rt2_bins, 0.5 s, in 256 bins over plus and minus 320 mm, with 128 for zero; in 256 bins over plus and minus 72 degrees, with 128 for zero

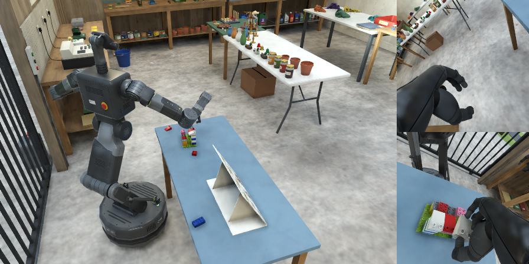R 375 -359 145, 3 -7 -100, -41 91 -8, 27, tips 16 19 107, 16 76 108, 6 45 63, -10 43 56, -22 42 51. L 362 339 172, 0 0 -100, -91 42 0, 41, tips 15 -19 124, 24 -74 125, 6 -75 125, -10 -40 66, -21 -39 60. Base. Camera -1116 -1297 1260, 71 43 -56, 50 -87 -3

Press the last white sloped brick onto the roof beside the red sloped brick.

0 130 136 118 128 128 150 225 128 128 128 128 128 128 128 128 128 128 128 128 128 128 128 128 128 128 128 128 128 146 128 128 128 128 128 128 128 128 128 128 128 128 128 128 128 128 128 128
